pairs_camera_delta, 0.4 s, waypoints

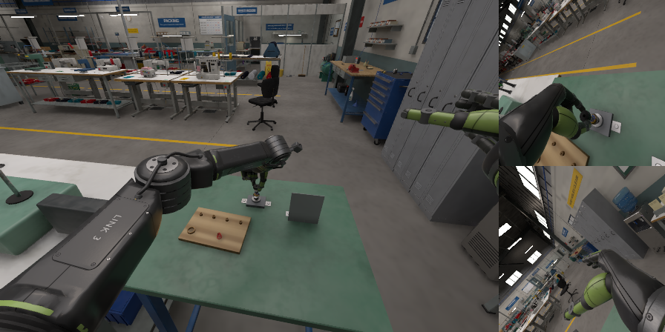R 292 -91 305, -32 -53 78, 94 -27 21, 96, tips 15 -12 123, 21 106 124, 4 106 125, -13 107 122, -28 104 102. L 26 70 727, -1 85 53, 54 46 -71, 10, tips 15 -29 124, 15 -63 126, 7 -45 63, -10 -43 56, -22 -42 51. Base. Camera 538, 0 -84 -54

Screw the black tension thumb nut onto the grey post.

R: position x=+0 y=+0 z=+0 rotation rx=+0.0 ry=+0.0 rz=-0.1 | L: position x=+0 y=+1 z=+0 rotation rx=-0.1 ry=+0.0 rz=+0.0 grip=+7 thumb thumb_x=+0 thumb_y=+4 thumb_z=+0 index index_x=+0 index_y=-5 index_z=+0 middle middle_x=+0 middle_y=+0 middle_z=+3 ring ring_x=+0 ring_y=+1 ring_z=+3 little little_x=+1 little_y=+2 little_z=+3 | base forward=+0 left=+0 turn_left=+0.0
